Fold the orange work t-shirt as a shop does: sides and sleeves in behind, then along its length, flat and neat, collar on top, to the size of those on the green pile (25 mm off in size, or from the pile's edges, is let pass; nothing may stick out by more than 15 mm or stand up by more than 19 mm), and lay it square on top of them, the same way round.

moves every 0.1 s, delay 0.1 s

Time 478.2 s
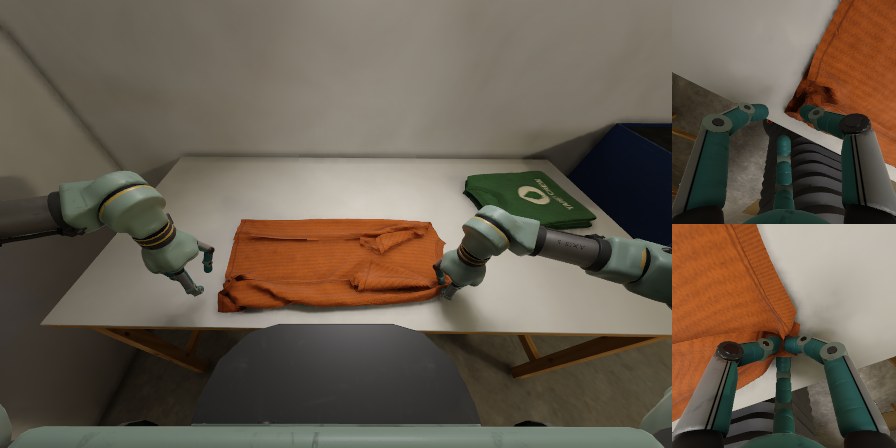C549 R572641319500600500550500413005t500488644i508503642m490505643e629571280 L418620314500600500549500587042t500529647i525486647m475485647e362545274 E500548

hold
L500499499
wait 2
L509499498501504503500t500497499i496502499m503502499
L518499498502507507500t500494498i492504497m508505497e517491528
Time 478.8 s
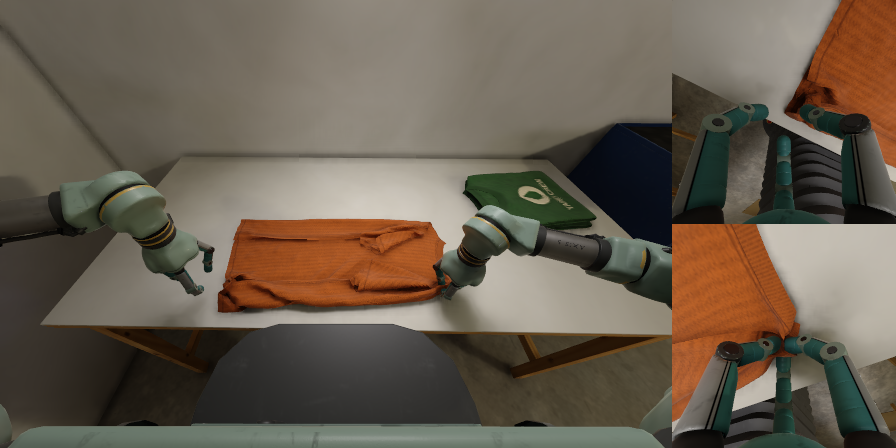C549 R572641319500600500550500413005t500488644i508503642m490505643e629571280 L418620315500600500549500587042t500529647i525486647m475485647e362546274 E500548

L527499498503510510500t500498499i497501499m503502499
L532499498503511511500t500495499i493504498m507504498
L533500497502511511500t500501501i501500501m499500501
L533501497502511510500t500495499i494504498m506504498
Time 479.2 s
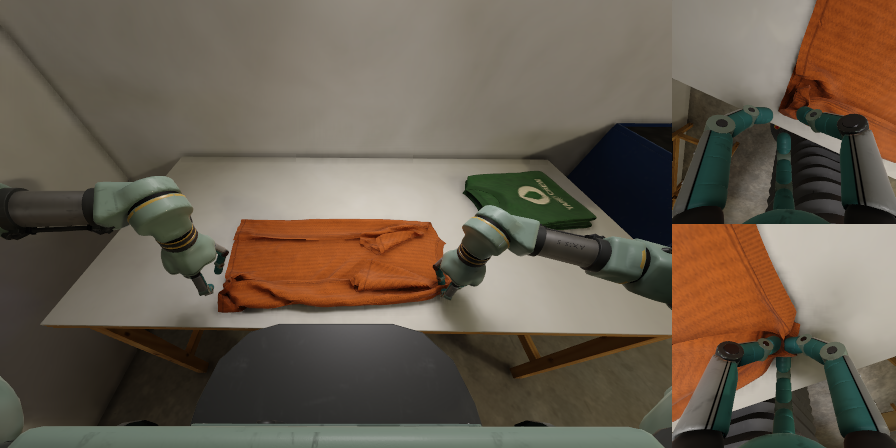C549 R572641319500600500550500413005t500488644i508503642m490505643e629571279 L426620314489599503558504581029t500524645i519489645m482489645e368542284 E500548

L532502497502510510500t500500501i501499502m499500502
L530503497503510510500t500498500i497501500m502501500
L527504497503510511500t500492497i490506496m510506496
L523505497502511511500t500497501i499501501m501501501
